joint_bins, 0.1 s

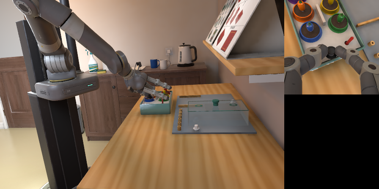R joints 44 47 64 136 13 14 -21, 407 282 114, -2 71 -71, 99 13 10, 11, tips 0 -19 176, 30 116 164, 0 16 178, -30 120 162. Torso joints 703. Base. Camera 1184 -564 422, -67 69 -26, 73 68 -9

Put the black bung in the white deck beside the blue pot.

126 132 126 131 129 121 128 0 128 128 128 128 128 128 128 128 128 128 128 128 128 128 128 128
